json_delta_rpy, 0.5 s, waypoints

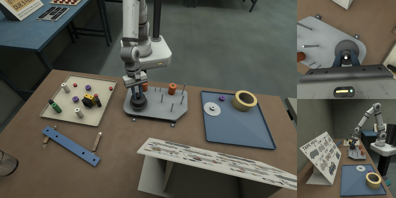R 497 -111 111, 33 5 -94, 16 -99 0, 25. Base. Camera 980 -186 721, -59 16 -79, 24 97 2

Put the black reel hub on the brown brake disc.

{"arm": {"position": {"x": 0.0, "y": 0.1, "z": -11.7}, "rotation": {"roll": 0.0, "pitch": -0.1, "yaw": 0.0}, "grip": 0.00}, "base": {"forward": -0.2, "left": 0.0, "turn_left": 0.0}}
